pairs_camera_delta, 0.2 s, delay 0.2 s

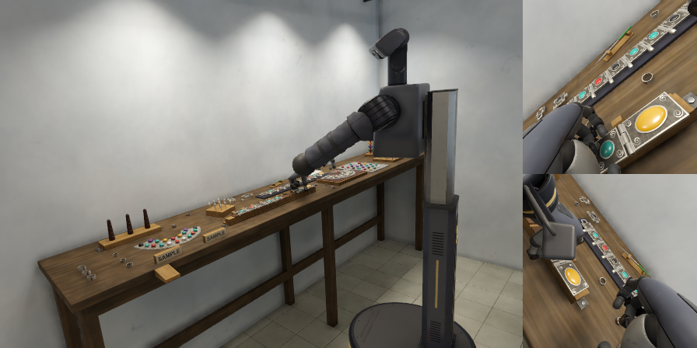R 344 -18 1843, 9 97 22, -92 0 38, 29, tips 16 17 107, 16 77 108, 7 44 75, -10 40 66, -22 39 60. L 197 94 1771, 7 97 22, 69 12 -72, 23, tips 17 -21 106, 17 -72 108, 6 -45 63, -10 -42 56, -22 -42 51. Base. Camera 521, -9 -97 -22

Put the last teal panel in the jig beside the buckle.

R: position x=+0 y=+0 z=+0 grip=-1 thumb thumb_x=+0 thumb_y=+0 thumb_z=+0 index index_x=+0 index_y=+0 index_z=+0 middle middle_x=+0 middle_y=+0 middle_z=+0 little little_x=+0 little_y=+0 little_z=+0 | L: position x=+0 y=+1 z=+0 grip=+3 thumb thumb_x=+0 thumb_y=+2 thumb_z=+0 index index_x=+0 index_y=-3 index_z=+0 middle middle_x=+0 middle_y=+0 middle_z=+0 ring ring_x=+0 ring_y=+0 ring_z=+1 little little_x=+0 little_y=+0 little_z=+0 | base forward=+0 left=+0 turn_left=+0.0
